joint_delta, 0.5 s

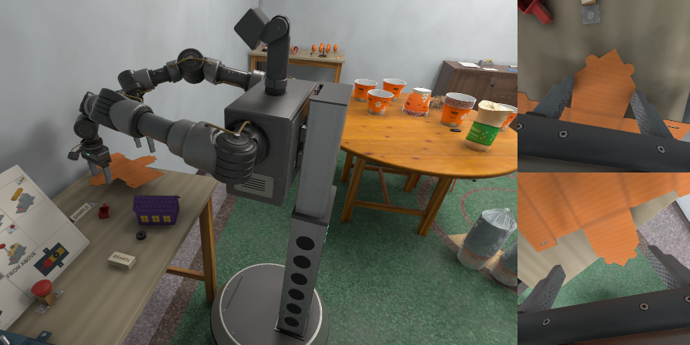R joints 105 -6 -131 50 -68 49 80, 620 -73 110, -18 7 -98, 90 -39 -19, 110. L joints 99 -3 -129 44 -67 34 38, 674 125 69, 0 0 -100, 97 -23 0, 77. Torso joints 675. Base. Camera -178 820 712, 26 -80 -54, -94 -33 4

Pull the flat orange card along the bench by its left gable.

L523595631806479330641497
